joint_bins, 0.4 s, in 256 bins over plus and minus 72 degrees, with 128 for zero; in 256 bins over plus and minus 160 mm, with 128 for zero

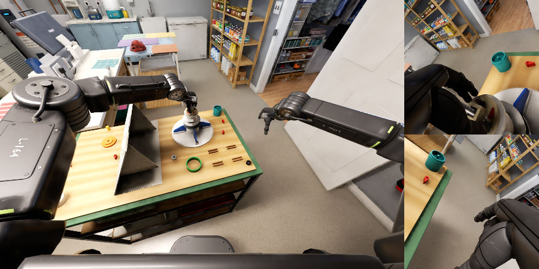R joints 85 61 -92 104 -123 58 -128, 575 -280 153, 0 0 -100, 100 0 0, 61, tips 13 -11 103, 12 89 104, 6 37 62, -8 34 56, -18 32 50. L joints 99 22 -111 76 75 -40 48, 667 47 177, 5 -8 -100, -94 32 -8, 37, tips 12 -14 105, 20 -64 105, 5 -63 105, -9 -34 54, -18 -34 48. Torso joints 772. Base. Head 0 49. Camera 133 -1 589, 66 0 -75, 0 -100 0

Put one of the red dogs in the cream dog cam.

128 128 128 128 128 128 128 194 128 128 128 128 128 128 128 128 128 128 128 128 128 128 128 130 129 130 128 131 125 126 108 128 128 128 128 128 128 128 128 128 128 128 128 128 129 130 128 128 128 128 128 128
